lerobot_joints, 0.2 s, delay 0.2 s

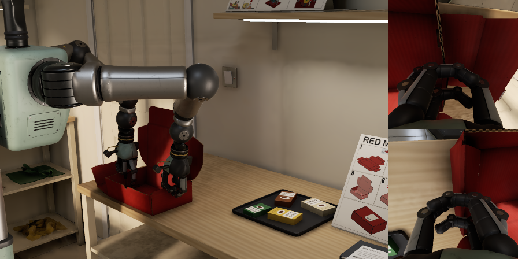R joints 92 43 -116 109 -55 -1 62, 471 -165 55, -1 21 -98, -3 98 21, 26, tips 0 2 134, 23 -22 97, 0 45 146, -23 -22 97. L joints 97 18 -124 103 -67 -2 83, 471 134 47, 0 16 -99, 1 99 16, 32, tips 0 -1 135, 23 20 92, 0 -51 146, -23 24 92. Torso joints 847. Base. Camera -553 -1476 685, 63 74 -24, 75 -66 -3
{"right_j1.pos": 92.0, "right_j2.pos": 43.3, "right_j3.pos": -116.3, "right_j4.pos": 109.1, "right_j5.pos": -54.9, "right_j6.pos": -0.9, "right_j7.pos": 61.7, "right_grip.pos": 20, "right_thumb_x.pos": 0.0, "right_thumb_y.pos": 1.7, "right_thumb_z.pos": 133.8, "right_index_x.pos": 23.0, "right_index_y.pos": -21.8, "right_index_z.pos": 97.4, "right_middle_x.pos": 0.0, "right_middle_y.pos": 45.1, "right_middle_z.pos": 145.7, "right_ring_x.pos": -23.0, "right_ring_y.pos": -21.8, "right_ring_z.pos": 97.1, "left_j1.pos": 96.8, "left_j2.pos": 17.6, "left_j3.pos": -123.6, "left_j4.pos": 102.5, "left_j5.pos": -66.9, "left_j6.pos": -1.6, "left_j7.pos": 82.6, "left_grip.pos": 25, "left_thumb_x.pos": 0.0, "left_thumb_y.pos": -1.0, "left_thumb_z.pos": 135.2, "left_index_x.pos": 23.0, "left_index_y.pos": 19.6, "left_index_z.pos": 91.6, "left_middle_x.pos": 0.0, "left_middle_y.pos": -50.8, "left_middle_z.pos": 146.4, "left_ring_x.pos": -23.0, "left_ring_y.pos": 24.2, "left_ring_z.pos": 91.6, "t1.pos": 847.2, "forward.pos": 0.0, "left.pos": 0.0, "turn_left.pos": 0.0}

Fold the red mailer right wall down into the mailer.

{"right_j1.pos": 94.4, "right_j2.pos": 34.0, "right_j3.pos": -118.7, "right_j4.pos": 107.6, "right_j5.pos": -61.9, "right_j6.pos": -3.4, "right_j7.pos": 70.0, "right_grip.pos": 7, "right_thumb_x.pos": 0.0, "right_thumb_y.pos": 1.9, "right_thumb_z.pos": 134.3, "right_index_x.pos": 23.0, "right_index_y.pos": -21.8, "right_index_z.pos": 97.8, "right_middle_x.pos": 0.0, "right_middle_y.pos": 36.8, "right_middle_z.pos": 145.5, "right_ring_x.pos": -23.0, "right_ring_y.pos": -21.6, "right_ring_z.pos": 97.8, "left_j1.pos": 96.9, "left_j2.pos": 17.6, "left_j3.pos": -123.6, "left_j4.pos": 102.2, "left_j5.pos": -67.1, "left_j6.pos": -1.2, "left_j7.pos": 82.4, "left_grip.pos": 25, "left_thumb_x.pos": 0.0, "left_thumb_y.pos": -1.2, "left_thumb_z.pos": 134.6, "left_index_x.pos": 23.0, "left_index_y.pos": 19.6, "left_index_z.pos": 91.7, "left_middle_x.pos": 0.0, "left_middle_y.pos": -50.4, "left_middle_z.pos": 146.4, "left_ring_x.pos": -23.0, "left_ring_y.pos": 23.5, "left_ring_z.pos": 92.4, "t1.pos": 845.4, "forward.pos": 0.2, "left.pos": -0.1, "turn_left.pos": 0.0}
